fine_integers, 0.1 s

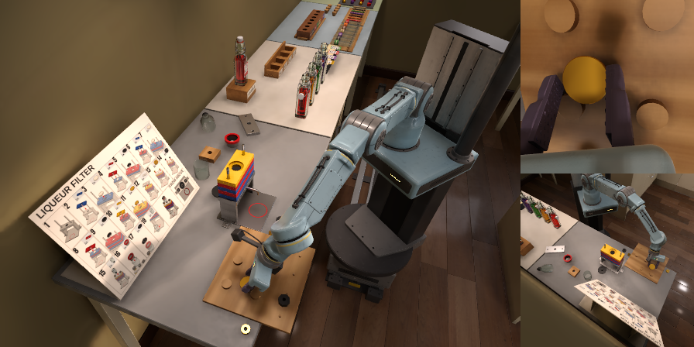R 804 219 879, 45 -22 -87, -63 -76 -13, 39. Base. Camera 1024 636 1689, -37 -62 -69, -87 50 1
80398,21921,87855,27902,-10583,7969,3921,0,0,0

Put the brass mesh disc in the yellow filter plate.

79718,21622,90351,27840,-10614,7953,3537,19,13,-3
